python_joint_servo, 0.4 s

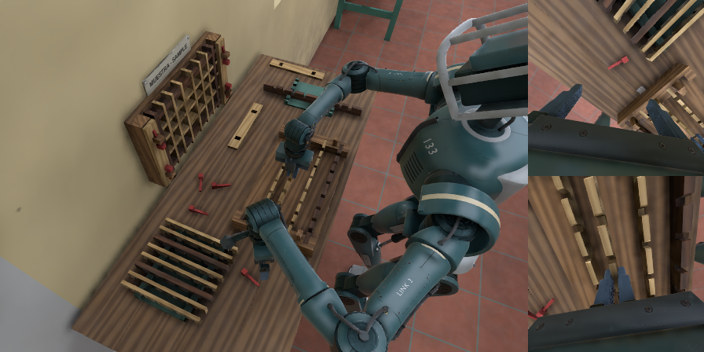R joints 75 13 -89 87 -105 88 -15, 447 -3 82, 0 -2 -100, -100 1 0, 9. L joints 89 70 -91 109 -91 88 -113, 420 340 170, 0 0 -100, 48 -88 0, 110. Torso joints 413. Base. Camera 285 689 1039, 21 -55 -81, -93 -37 1
right.servo_j([1.310, 0.233, -1.546, 1.520, -1.826, 1.541, -0.270])
right.gripper.move(0.009)
left.servo_j([1.557, 1.225, -1.585, 1.904, -1.581, 1.543, -1.965])
left.gripper.move(0.110)
torso.move(0.413)
base.move(0.000, 0.000, 0.000)

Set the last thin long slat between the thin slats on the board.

right.servo_j([1.290, 0.241, -1.556, 1.521, -1.846, 1.511, -0.271])
right.gripper.move(0.000)
